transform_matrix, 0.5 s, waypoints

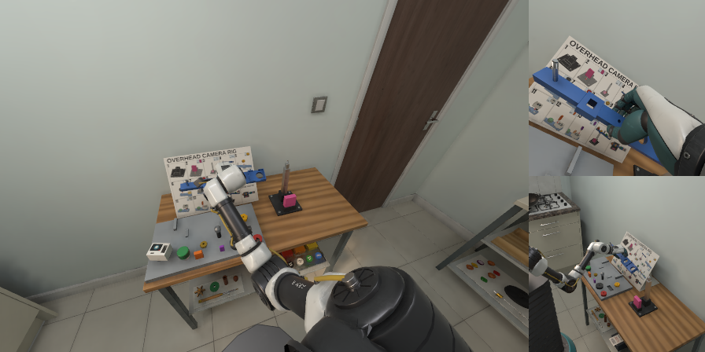R 632 -316 228, 39 -9 -91, 85 -35 40, 22, tips 16 27 124, 21 65 126, 4 64 125, -12 64 122, -28 77 109. Base. Head -41 36. Camera 74 -61 710, 59 -53 -61, -66 -75 2
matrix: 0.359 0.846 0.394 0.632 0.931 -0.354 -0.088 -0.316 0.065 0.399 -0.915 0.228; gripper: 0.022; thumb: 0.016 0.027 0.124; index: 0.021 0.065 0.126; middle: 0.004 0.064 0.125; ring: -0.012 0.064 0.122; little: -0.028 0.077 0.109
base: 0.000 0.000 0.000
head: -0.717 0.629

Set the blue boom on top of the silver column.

matrix: 0.361 0.847 0.392 0.595 0.931 -0.355 -0.089 -0.417 0.064 0.397 -0.916 0.288; gripper: 0.007; thumb: 0.017 0.057 0.113; index: 0.020 0.046 0.120; middle: 0.004 0.056 0.121; ring: -0.013 0.061 0.121
head: -0.715 0.629
